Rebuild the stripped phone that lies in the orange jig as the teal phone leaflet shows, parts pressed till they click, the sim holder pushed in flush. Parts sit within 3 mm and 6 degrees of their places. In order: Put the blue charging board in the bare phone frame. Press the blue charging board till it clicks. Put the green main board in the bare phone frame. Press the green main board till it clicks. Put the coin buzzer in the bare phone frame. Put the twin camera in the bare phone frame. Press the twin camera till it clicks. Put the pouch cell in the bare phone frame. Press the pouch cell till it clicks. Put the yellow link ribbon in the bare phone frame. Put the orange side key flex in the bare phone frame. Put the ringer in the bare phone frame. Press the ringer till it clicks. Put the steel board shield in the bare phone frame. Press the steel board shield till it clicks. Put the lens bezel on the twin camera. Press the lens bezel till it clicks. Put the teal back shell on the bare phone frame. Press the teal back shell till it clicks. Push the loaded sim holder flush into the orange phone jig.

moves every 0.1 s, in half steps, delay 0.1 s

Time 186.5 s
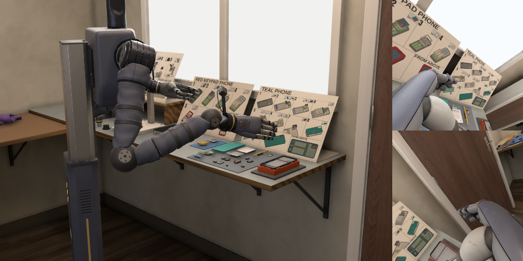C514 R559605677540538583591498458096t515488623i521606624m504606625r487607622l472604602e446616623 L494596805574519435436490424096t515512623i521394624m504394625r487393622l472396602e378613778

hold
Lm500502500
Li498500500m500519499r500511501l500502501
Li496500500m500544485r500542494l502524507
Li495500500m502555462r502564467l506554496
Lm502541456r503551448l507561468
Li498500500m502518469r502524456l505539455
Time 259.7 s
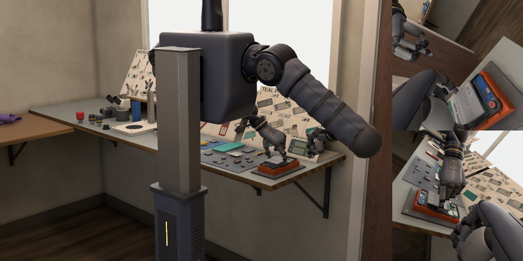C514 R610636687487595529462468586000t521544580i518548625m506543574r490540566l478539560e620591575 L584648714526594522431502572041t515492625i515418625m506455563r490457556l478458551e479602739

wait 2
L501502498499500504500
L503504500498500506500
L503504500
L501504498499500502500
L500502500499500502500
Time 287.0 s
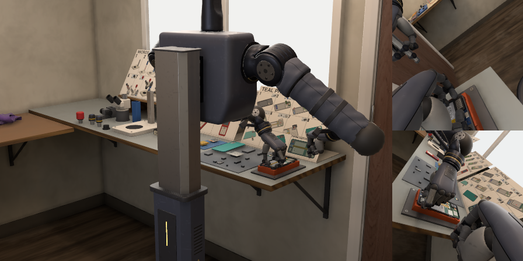C514 R610636687487595529462468586000t521544580i517548625m506543574r490540566l478539560e621589575 L578653703498600492430504571012t517472607i517435608m506456566r490459559l478460554e487598742

Lt500499500i500501500
Lt500501500i500499500
Lt500503500i500498500
Lt500504501i500496500
Lt500502500
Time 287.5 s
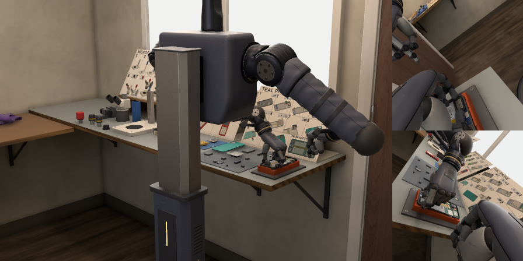C514 R610636687487595529462468586000t521544580i517548625m506543574r490540566l478539560e621589575 L578653703498600492430504571013t517473607i517434608m506456566r490459559l478460554e487598742

hold
hold
Lm500500502r500500502l500500501
L500496500m500501505r500501504l501501503
L500492500m500501505r500501505l501502503
L500484500m500500505r500501504l501501503
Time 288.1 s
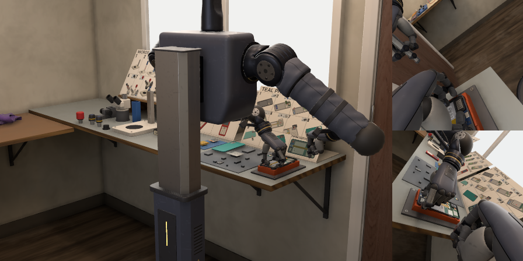C514 R610636687487595529462468586000t521544580i517548625m506543574r490540566l478539560e621589575 L578653703498600492430504571017t517475607i517431608m506457570r490459562l478460556e487598742

L499480502r500500502
Lm500500502r500500502l500500502
L500494500
Lm500500501
hold
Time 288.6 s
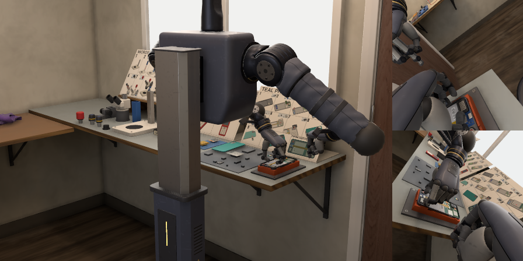C514 R610636687487595529462468586000t521544580i517548625m506543574r490540566l478539560e621589575 L578650703498600492430504571017t517475607i517431608m506457574r490460566l478461559e487597743

R496500502 L498500503500496500500t499504500i499496499
R476500512 L486494527501480498500t498511502i498490501
R451502524 L470488555503462500500
R424510536 L454488583503440500500
R405518545 L443492602504426498500
